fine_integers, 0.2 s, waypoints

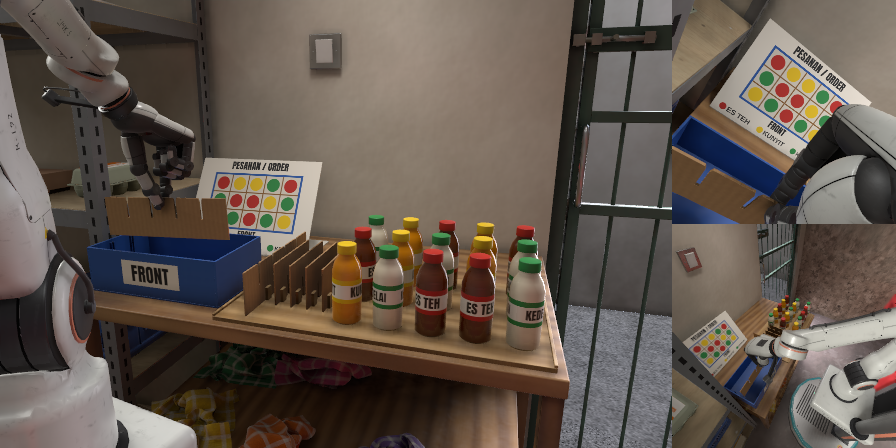R 485 244 190, 6 -4 -100, 100 5 6, 0, tips 21 56 176, 23 75 178, 9 64 89, -14 60 80, -31 59 72. Camera -200 -496 379, 86 45 -25, 46 -89 0
48522,24358,19011,21125,22248,212,0,2112,5641,17625,2336,7454,17826,899,6401,8896,-1406,6048,7982,-3097,5897,7228

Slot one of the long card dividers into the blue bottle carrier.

48569,24453,18753,21008,22313,330,0,2325,7276,17076,2621,5748,17159,899,6397,8874,-1470,6013,8018,-3027,5856,7278
